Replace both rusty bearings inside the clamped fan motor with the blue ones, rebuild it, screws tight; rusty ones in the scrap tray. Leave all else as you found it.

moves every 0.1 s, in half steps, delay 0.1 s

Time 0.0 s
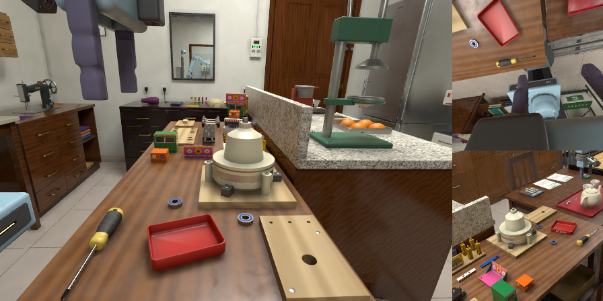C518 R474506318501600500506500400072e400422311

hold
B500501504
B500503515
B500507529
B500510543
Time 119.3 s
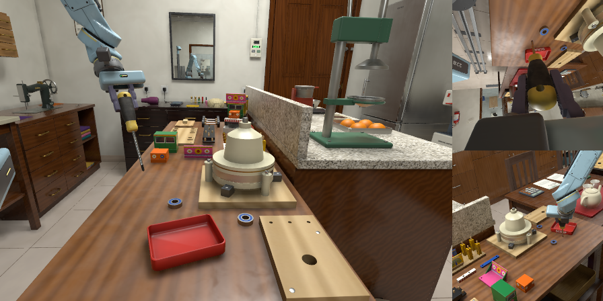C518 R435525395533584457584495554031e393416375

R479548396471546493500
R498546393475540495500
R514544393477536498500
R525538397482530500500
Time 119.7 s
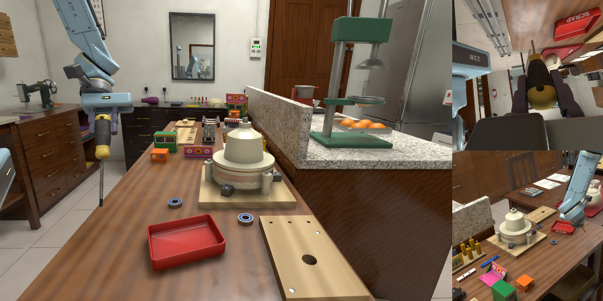C518 R432536370518570431597498523031e401424385

R532538399484524500500
R534534405486520499500
R531532421489516499500
R527530442493510501500
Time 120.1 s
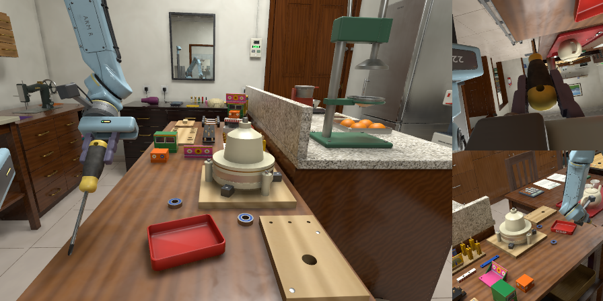C518 R439543351507563423600500508031e412431387

R518534465496506501500
R509544485
R501544502
R499536511
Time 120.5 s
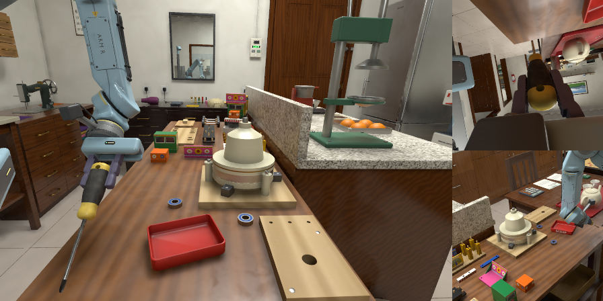C518 R442553345503561421600501504031e422442391

R500534516
R500538518497498500500
R501544523499498498500
R499546524500500500500
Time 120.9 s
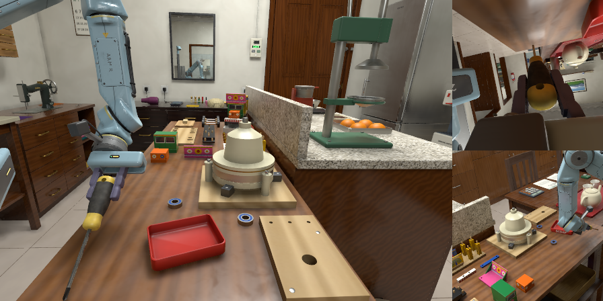C518 R441560349504558419600500505032e424451397

R499546521500500500500
R500544516
R500542513500498500500
R502540512
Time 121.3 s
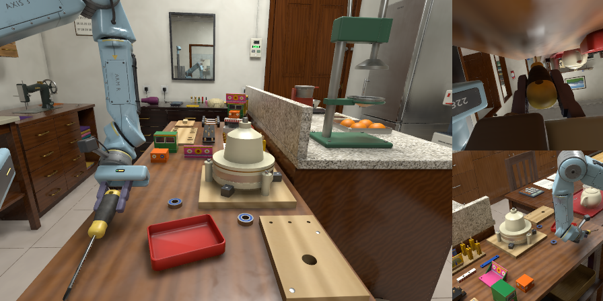C518 R441568352504556417600500504032e426458402

R500536510501500502500
R501530507503500500500
R499524506502500499500
R500522503
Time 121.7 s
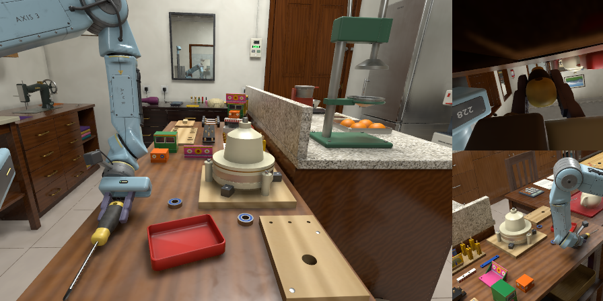C518 R441575354504554416600500504031e427467405

R500516503
hold
hold
R500502500503500500513
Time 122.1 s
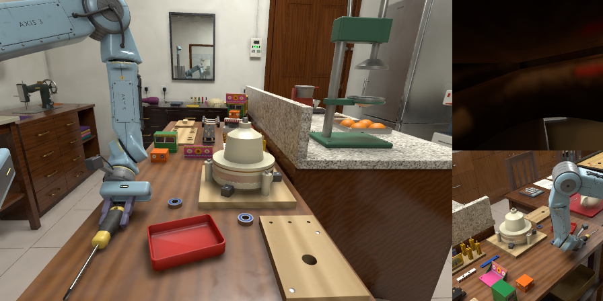C518 R441578354504553416600499504031e428470407

hold
hold
hold
R500502500501500502500
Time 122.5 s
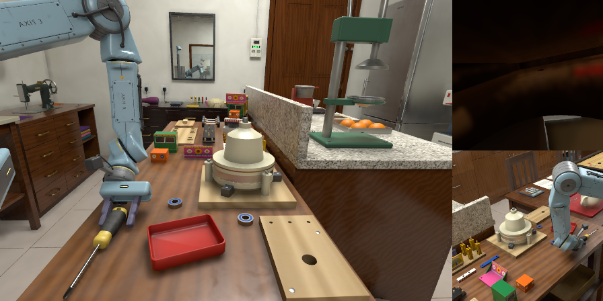C518 R441578354504554416600499504044e428470407

hold
hold
R497500500
R494496499
R494484499
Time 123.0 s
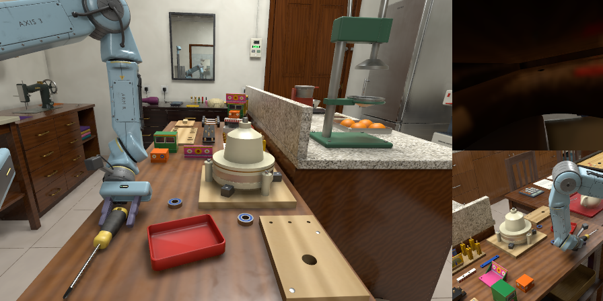C518 R440577354504554416600500505044e428469406

R497472500
R500466500
R503462503
R517458512506500501500
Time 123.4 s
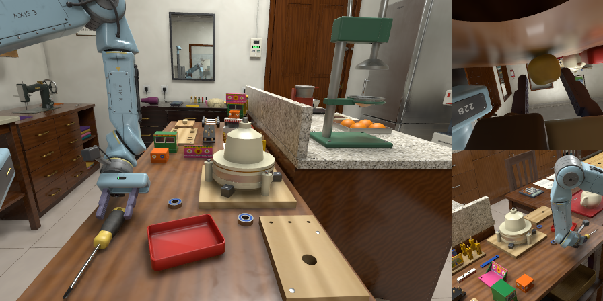C518 R440571354504554416600500505044e426464405

R535452523511500501500
R554442538520500502500
R567434551527500501500
R573434554531500500500
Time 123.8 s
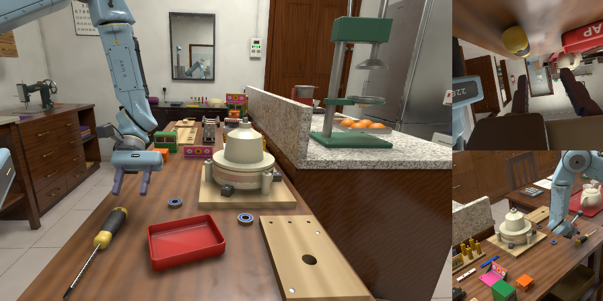C518 R451558362504566425600500505044e425447393

R577438556535500502500
R579440559538500502500
R579440559540500501500
R580442561541500503500
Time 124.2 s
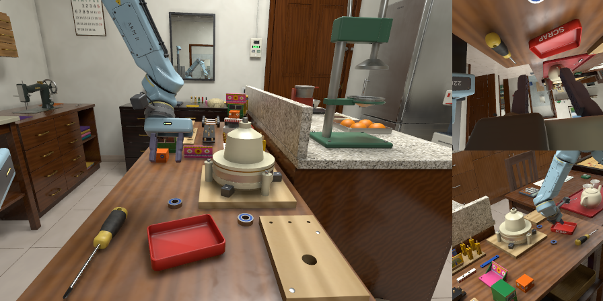C518 R468544375503584445600500505044e426435378

R583444564542500502500
R584448566541500503500
R586448567541500503500
R587452566538502502500
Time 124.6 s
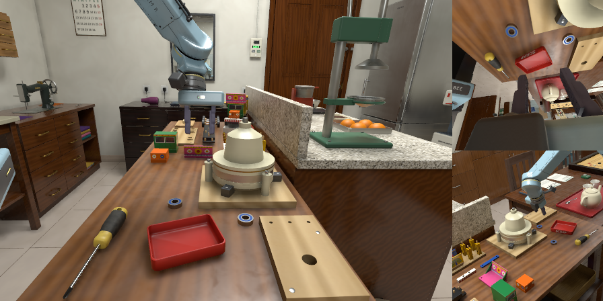C518 R486532389501596473600500505044e431434367

R587456566534502501500
R583462564530500502500
R575470557524500501500
R561484546518500500500
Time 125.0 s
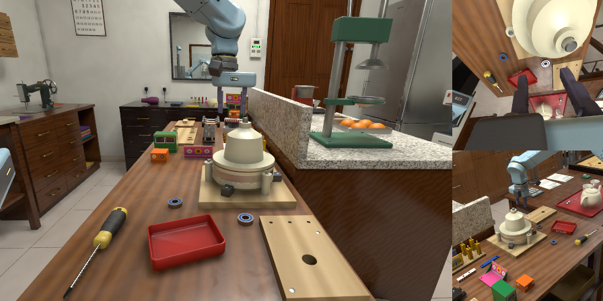C518 R502523400500600493600500505044e438439364

R543496534511500501500
R524514517
R508524506502500499500
R501520502
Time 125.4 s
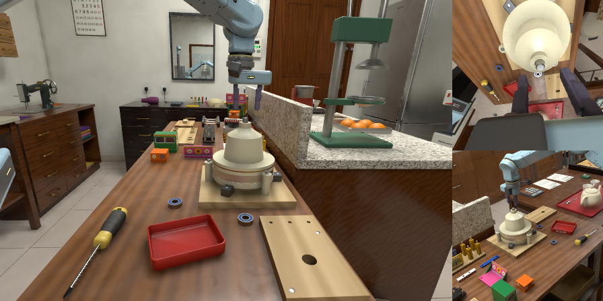C518 R510524406500600499600500505044e444447366

hold
hold
hold
R500520500
R500540500
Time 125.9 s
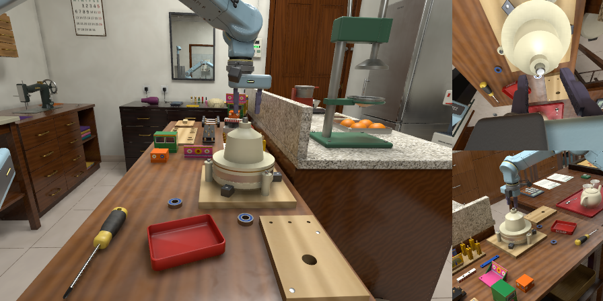C518 R510525406500600500600500505044e444448366

R502546499
R503536500500502500491
R504520499
R506506501
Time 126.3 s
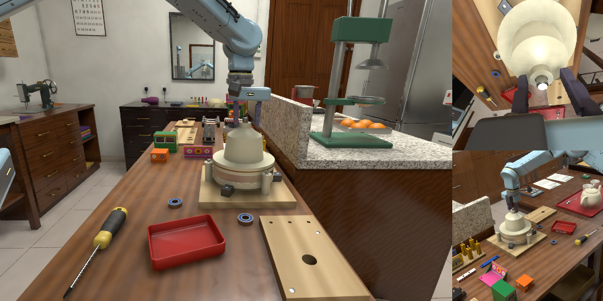C518 R510534406500600500600500504041e447451366

hold
hold
hold
R500500500500500500490
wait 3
